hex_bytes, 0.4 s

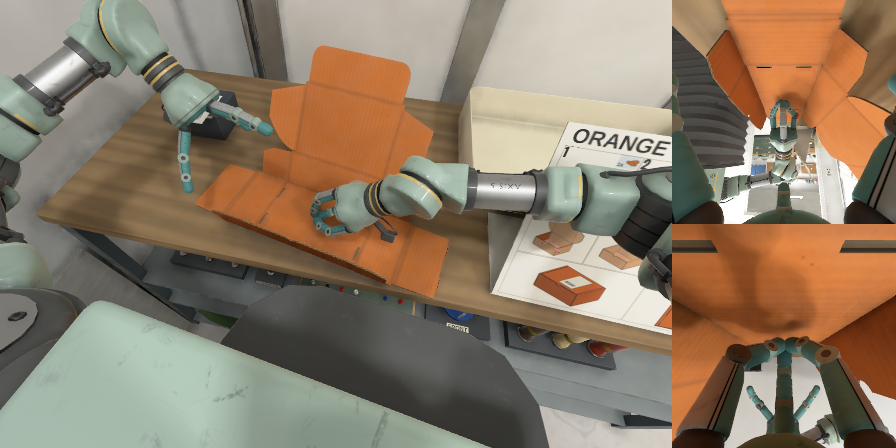R -32 493 358, -66 70 29, -67 -36 -65, 0, tips 0 -6 146, 6 5 147, -7 5 147. L -182 388 426, 56 79 -25, 0 31 95, 142, tips 0 108 128, 95 -55 129, -95 -55 129. Base. Head 19 55. Camera 1363, 0 82 57, 100 0 0

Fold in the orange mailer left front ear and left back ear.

8787BC866800800800FFF8008008008008008008008008009338E199590D6217F7000800800800800800800800800800800800800800800
